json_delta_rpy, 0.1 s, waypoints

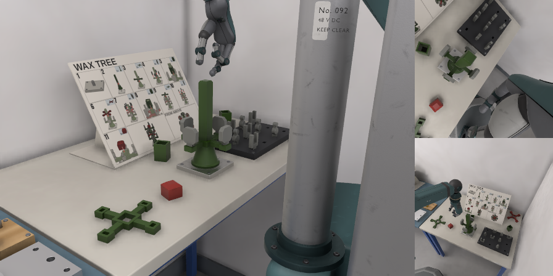R 298 485 1089, -65 4 -76, 70 -34 -63, 16, tips 15 25 125, 15 69 125, 7 44 74. Base. Camera -439 99 1220, 83 44 -34, 46 -89 1

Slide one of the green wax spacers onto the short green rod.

{"arm": {"position": {"x": 0.8, "y": -0.1, "z": 0.4}, "grip": 0.30, "thumb": {"thumb_x": 0.0, "thumb_y": -11.0, "thumb_z": 1.0}, "index": {"index_x": 0.0, "index_y": 13.0, "index_z": 2.0}, "middle": {"middle_x": -1.0, "middle_y": 1.0, "middle_z": 14.0}}, "base": {"forward": -1.0, "left": 0.0, "turn_left": 0.0}}
